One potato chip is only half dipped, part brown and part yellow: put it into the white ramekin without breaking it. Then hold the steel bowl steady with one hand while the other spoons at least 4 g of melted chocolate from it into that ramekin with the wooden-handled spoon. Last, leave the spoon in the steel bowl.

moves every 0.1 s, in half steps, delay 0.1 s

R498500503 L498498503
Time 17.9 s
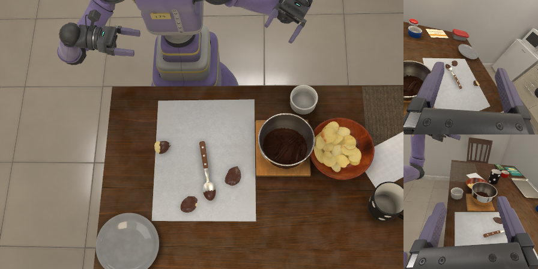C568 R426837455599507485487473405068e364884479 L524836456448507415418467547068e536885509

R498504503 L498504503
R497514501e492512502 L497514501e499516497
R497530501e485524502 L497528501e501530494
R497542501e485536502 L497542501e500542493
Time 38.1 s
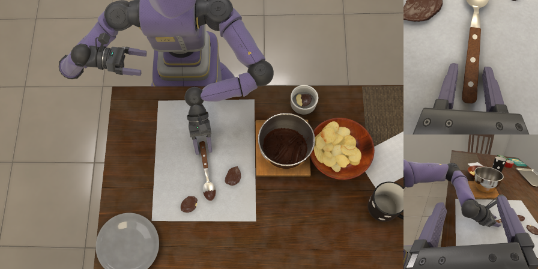C568 R426865455599507485487473405068e356909480 L465935407511561422401500487032e513899462

hold
hold
L501498503499500502468
hold
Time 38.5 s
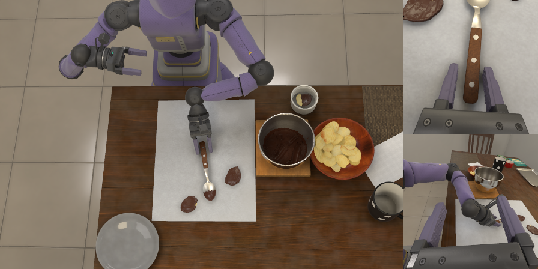C568 R426865455599507485487473405068e356909480 L465935407511561422401500487032e513899462

L502498501500500500500
hold
hold
hold
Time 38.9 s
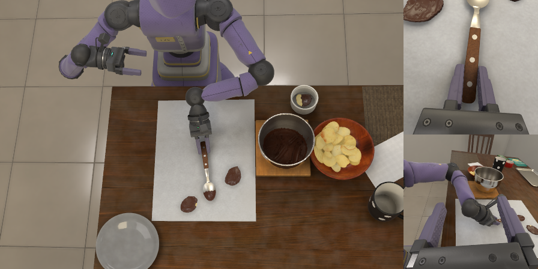C568 R426865455599507485487473405068e356909480 L466935407511561422401500487017e514899462

hold
hold
R501500503500500500462 L501486503
L501470503501502498500
L502446501508508498500
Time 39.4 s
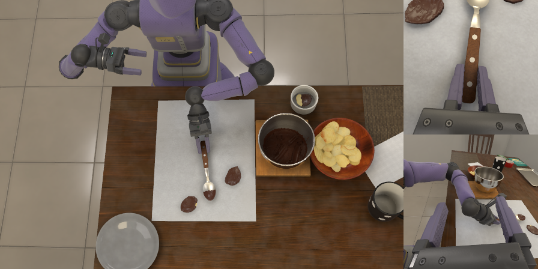C568 R426866455599507485487473404057e356909480 L466933407511561422401500487017e514899462

R503498502 L506426501518514497500e512448503
R514500497497502505500 L520414510524518496500e519440511
R529502492494502510500 L535410516525522494500e527444521
R553506483489504519500 L545414525522522495500
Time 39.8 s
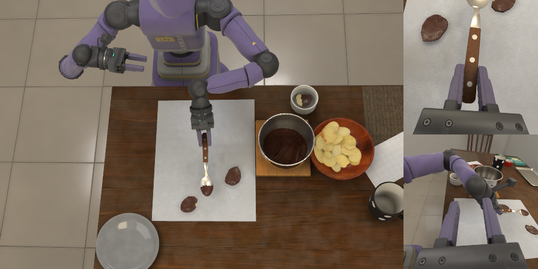C568 R428866454598509484487471405030e356908479 L468916408504572431400504499017e517889464

R576510471484506526500 L552418530519520495500
R589512465481508528500 L560424532516520496500
R595516464477508530500 L567428536515518495500
R596518465475508529500 L570432538513516494500
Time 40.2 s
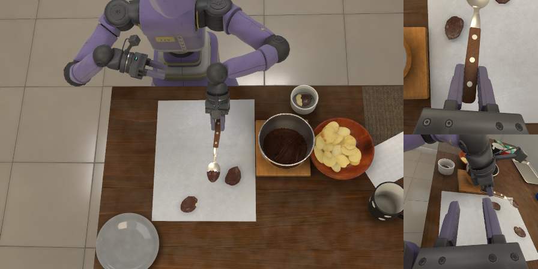C568 R445869447594526478490457410030e364900468 L481899415496581442402507516017e525880472

R595520464473508528500 L570436538512514496500
R594524466470506526500 L575440539511514497500
R594528466467504524500 L577446540509514496500
R592532465466502521500 L581450540508512495500
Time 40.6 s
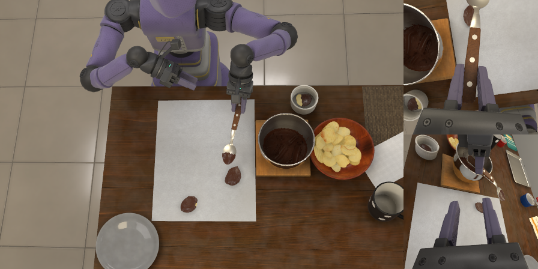C568 R470875437585540465499436424030e385889457 L499883424491586450405507530017e532876482

R588536467466500521500 L582454538507512497500
R585542468463496522500 L585462538505512499500
R584546467461492521500 L590470536505512499500
R579554466461488521500 L593480531504512500500
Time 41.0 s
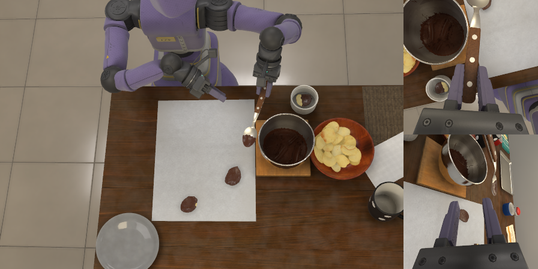C568 R487883430580543457512420441030e398888455 L516875431486588454408506539017e534875487

R574560468461486521500 L595492528501512503500
R564562469462482519500 L593514517498512503500
R552562473468480518500 L587534504497510505500
R532548482477486514500 L567552490496508507500
